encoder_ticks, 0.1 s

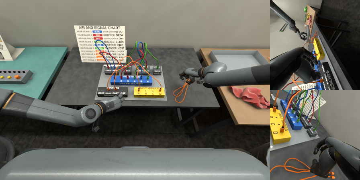R joints 83 75 -130 96 71 2 28, 582 -355 113, 0 0 -100, 87 49 0, 6, tips 17 31 108, 25 62 109, 6 44 75, -13 40 66. L joints 66 73 -125 127 -49 -43 71, 411 117 138, 67 12 -73, -23 97 -6, 24, tips 17 -27 123, 25 -67 125, 6 -68 124, -14 -68 121. Torso joints 772. Base. Head 0 57. Camera 120 -1 713, 54 0 -84, 0 -100 0
2995,2905,574,3144,2852,2071,2365,6,17,31,108,25,62,109,6,44,75,-13,40,66,2803,2879,625,3498,1496,1562,2854,24,17,-27,123,25,-67,125,6,-68,124,-14,-68,121,772,0,0,2048,2048,2700

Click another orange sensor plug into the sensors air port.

2857,2878,703,3088,2885,2055,2278,7,17,30,108,25,63,109,6,44,75,-13,40,66,2799,2880,628,3497,1494,1563,2854,24,17,-27,123,25,-67,125,6,-68,124,-15,-68,121,772,0,0,2048,2048,2699
